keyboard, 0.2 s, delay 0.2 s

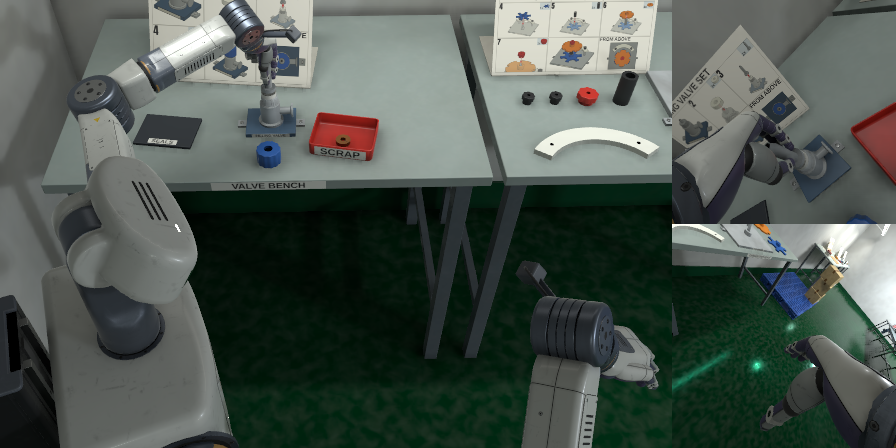R 349 809 456, 0 100 0, 93 0 36, 96, tips 15 -12 123, 21 106 124, 4 106 125, -13 107 122, -28 104 102. L -156 905 1286, 0 100 0, -15 0 -99, 9, tips 15 -34 124, 24 -57 125, 6 -59 125, -10 -43 56, -22 -42 51. Base. Camera 1046, 0 74 67, 100 0 0

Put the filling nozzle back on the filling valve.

L> f3 x9
